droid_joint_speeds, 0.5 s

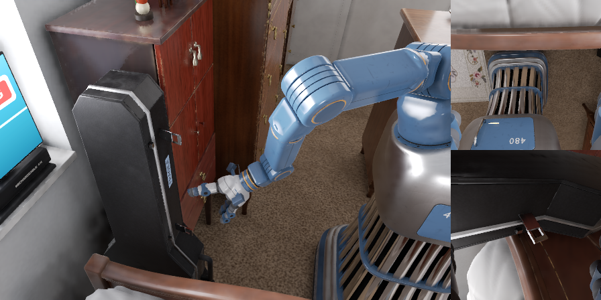R joints 40 65 -38 115 0 -62 -152, 217 -632 697, 32 -74 -60, -24 55 -80, 115, tips 0 -72 115, 15 70 117, -15 70 117. L joints -45 45 -15 92 -7 56 127, 441 -80 977, 0 0 -100, 0 -100 0, 115, tips 0 72 116, 15 -71 117, -15 -71 117. Torso joints 146. Camera 786 -448 1408, -74 -19 -65, -26 97 1

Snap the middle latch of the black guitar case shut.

[0.13, 0.52, 0.11, -0.50, 0.23, -0.02, 0.00, 0.00, 0.000, 0.000, 0.000, 0.000, 0.000, 0.000, 0.000, 0.000, 0.000, 0.00, 0.00, 0.00, 0.00, 0.00, 0.00, 0.00, 0.00, 0.000, 0.000, 0.000, 0.000, 0.000, 0.000, 0.000, 0.000, 0.000, 0.000]
